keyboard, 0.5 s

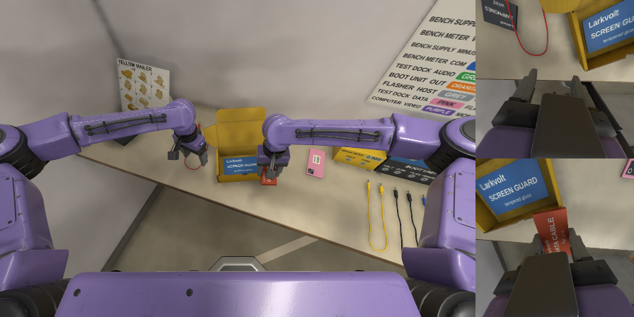R 108 556 318, 1 100 -1, 100 -1 -4, 53. L -155 553 377, 1 100 1, 88 0 -48, 68. Base. Head 0 56. Camera 686, 0 83 56, 100 0 0

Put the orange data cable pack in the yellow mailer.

R> a69 f29 w74 q6 x9 L> a63 w47 q34
